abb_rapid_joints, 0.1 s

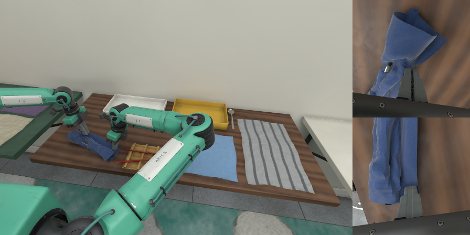R joints 102 37 -109 106 -72 66 -18, 547 -105 19, -8 25 -96, 98 -16 -13, 0. L joints 102 29 -104 96 -72 70 -32, 597 56 55, -3 -24 -97, 100 -8 -1, 2. Torso joints 479. Base. Camera -41 -431 698, 78 4 -62, 8 -100 4
T_ROB_R: MoveAbsJ [102.5,37.4,-108.7,105.5,-72.1,65.7,-17.9], vmax, fine, tool0;
T_ROB_R: g_MoveTo 0.0;
T_ROB_L: MoveAbsJ [102.3,29.1,-103.5,95.5,-72.4,69.9,-31.9], vmax, fine, tool0;
T_ROB_L: g_MoveTo 1.8;
Set_torso [478.8];
Set_base [0.0,0.0,0.0];

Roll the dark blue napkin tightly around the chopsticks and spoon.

T_ROB_R: g_MoveTo 3.7;
T_ROB_L: MoveAbsJ [102.9,29.0,-102.6,93.9,-71.5,71.2,-33.3], vmax, fine, tool0;
T_ROB_L: g_MoveTo 3.4;
